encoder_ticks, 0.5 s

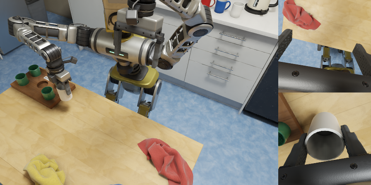R joints 118 56 -102 131 -71 88 -92, 317 -185 962, 0 1 -100, 25 97 1, 57. L joints 161 27 -119 61 -45 115 -153, 383 220 1322, 21 -2 -98, -9 -100 0, 110. Torso joints 336. Base. Camera 832 422 1691, -64 -27 -72, -40 92 1
3385,2681,889,3535,1238,3050,997,57,3874,2356,693,2746,1539,3362,306,110,336,0,0,2048

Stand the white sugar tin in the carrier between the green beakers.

3445,2942,856,3577,1217,3160,963,52,3874,2357,693,2747,1539,3362,306,110,337,0,0,2048
